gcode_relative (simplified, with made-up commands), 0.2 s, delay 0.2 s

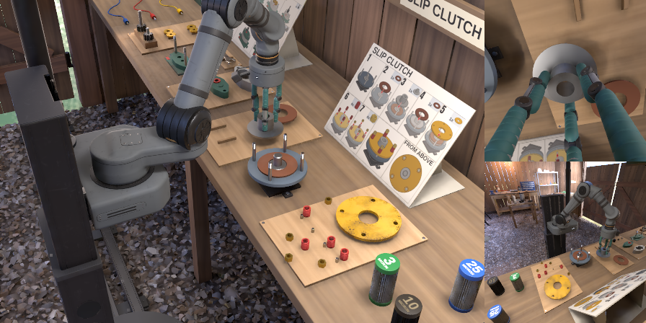R 534 169 72, 0 1 -100, -50 87 1, 48. Base. Camera -142 -1132 1027, 33 72 -60, 91 -42 -1

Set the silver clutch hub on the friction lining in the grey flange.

G91 G1 X-10.1 Y-34.6 Z28.4 A0.0 B0.0 C0.0 S38.0
